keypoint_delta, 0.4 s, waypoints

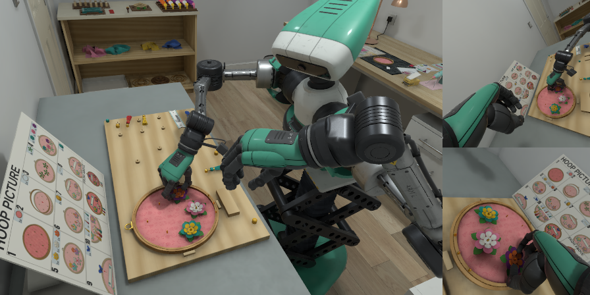R -89 653 606, 0 100 0, -65 -1 -76, 15, tips 17 25 107, 17 66 109, 7 45 62, -10 43 56, -22 42 51. L 63 347 365, -23 97 11, 88 26 -40, 12, tips 15 -33 125, 21 -60 125, 4 -60 126, -12 -61 122, -28 -63 109. Base. Camera 1504, 4 61 79, 100 -6 0

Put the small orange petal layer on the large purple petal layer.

R500500500502500503497500496t500498500i500502500m500500500r500500500l501499500 L500500500504501498496499502t500500500i500500500m500500500r500500500l500500500 B500500500
